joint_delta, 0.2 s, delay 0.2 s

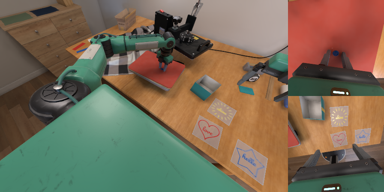R joints 99 39 -81 105 -80 102 -112, 547 -158 339, 0 0 -100, 0 -100 0, 110. L joints 75 46 -79 88 79 -89 28, 648 299 122, 0 0 -100, -22 -97 0, 38. Torso joints 614. Camera 108 44 631, 42 34 -84, 63 -78 0

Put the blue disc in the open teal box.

R500499500497500501499500 L496500496501493506502493
